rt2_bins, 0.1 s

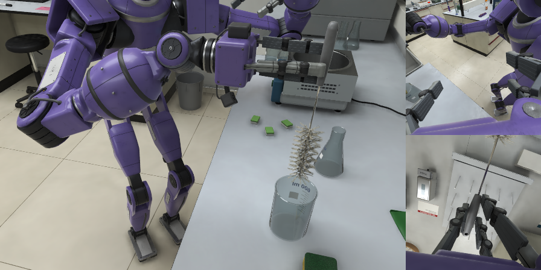R 750 52 1265, 73 68 2, -68 73 -8, 22. L 327 215 1249, -3 -87 -49, -99 -2 10, 128. Camera 1119 -385 1501, -70 41 -58, 51 86 0

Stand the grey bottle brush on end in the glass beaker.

0 128 128 122 128 128 128 255 128 128 128 128 128 128 0
